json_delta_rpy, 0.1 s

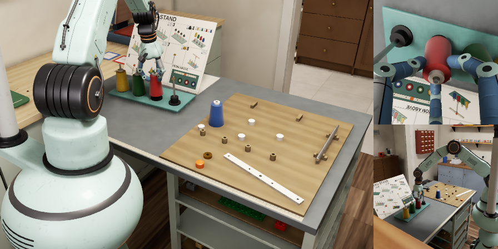R 545 223 113, 9 -4 -100, 20 98 -2, 35, tips 0 -23 146, 23 13 146, -23 13 146. Base. Camera -457 -629 707, 69 49 -53, 57 -82 -2

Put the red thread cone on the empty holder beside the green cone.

{"arm": {"position": {"x": 0.3, "y": 0.3, "z": -1.3}, "grip": 0.14}}
